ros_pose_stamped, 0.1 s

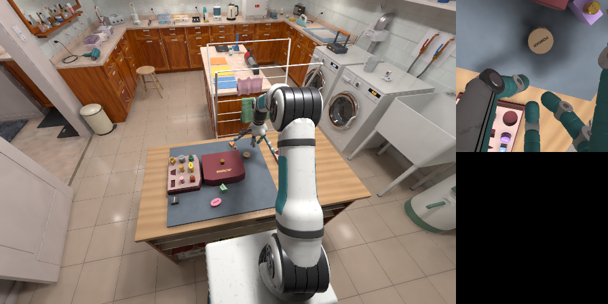R 662 -111 129, -1 -1 -100, 79 -61 0, 22, tips 0 -19 147, 110 -36 132, 11 15 147, -11 15 147, -112 -37 129. Base. Camera 20 171 839, 64 -12 -76, -19 -98 0
pose: {position: {x: 0.6623, y: -0.1115, z: 0.1289}, orientation: {x: 0.897, y: 0.442, z: -0.006, w: 0.004}}
gripper: {position: 0.0219}
thumb: {thumb_x: 0.0000, thumb_y: -0.0191, thumb_z: 0.1470}
index: {index_x: 0.1100, index_y: -0.0358, index_z: 0.1319}
middle: {middle_x: 0.0113, middle_y: 0.0153, middle_z: 0.1469}
ring: {ring_x: -0.0108, ring_y: 0.0152, ring_z: 0.1466}
little: {little_x: -0.1125, little_y: -0.0367, little_z: 0.1291}
base: {forward: 0.0000, left: 0.0000, turn_left: 0.000}

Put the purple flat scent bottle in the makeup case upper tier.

pose: {position: {x: 0.6870, y: -0.0558, z: 0.1282}, orientation: {x: 0.931, y: 0.364, z: -0.002, w: 0.001}}
gripper: {position: 0.0220}
thumb: {thumb_x: 0.0000, thumb_y: -0.0190, thumb_z: 0.1470}
index: {index_x: 0.1141, index_y: -0.0366, index_z: 0.1278}
middle: {middle_x: 0.0113, middle_y: 0.0152, middle_z: 0.1469}
ring: {ring_x: -0.0105, ring_y: 0.0149, ring_z: 0.1459}
little: {little_x: -0.1128, little_y: -0.0362, little_z: 0.1289}
base: {forward: 0.0000, left: 0.0002, turn_left: 0.000}
